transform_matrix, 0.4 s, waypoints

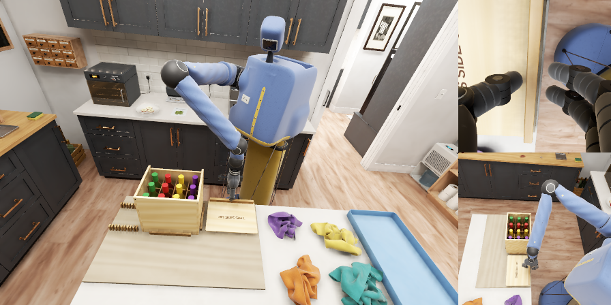R 458 184 92, 0 0 -100, -71 -71 0, 28, tips 0 -26 177, 15 24 178, -15 25 178. Base. Camera 1115 705 1016, -61 -53 -59, -71 70 9
matrix: 0.707 -0.707 -0.003 0.458 -0.707 -0.707 -0.004 0.184 0.001 0.005 -1.000 0.092; gripper: 0.028; thumb: 0.000 -0.026 0.177; index: 0.015 0.024 0.178; middle: -0.015 0.025 0.178
base: 0.000 0.000 0.000

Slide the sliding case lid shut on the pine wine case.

matrix: 0.706 -0.708 0.001 0.458 -0.708 -0.706 -0.001 0.183 0.001 0.000 -1.000 0.088; gripper: 0.027
base: 0.000 0.000 0.001
